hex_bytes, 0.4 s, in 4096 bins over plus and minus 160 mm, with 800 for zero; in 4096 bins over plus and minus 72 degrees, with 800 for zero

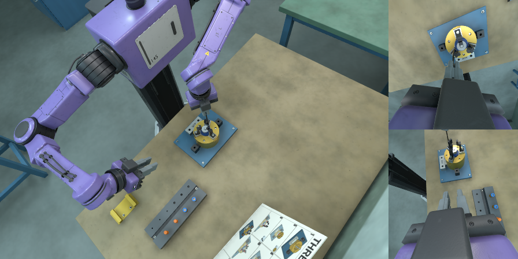R -255 706 212, 47 70 53, 74 0 -67, 20. L -71 728 411, 0 100 0, -95 0 -30, 3. Base. Camera 898, -14 90 42, 99 15 0

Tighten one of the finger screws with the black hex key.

800800800800800800C8F7FF804809808803D46FF3800800800
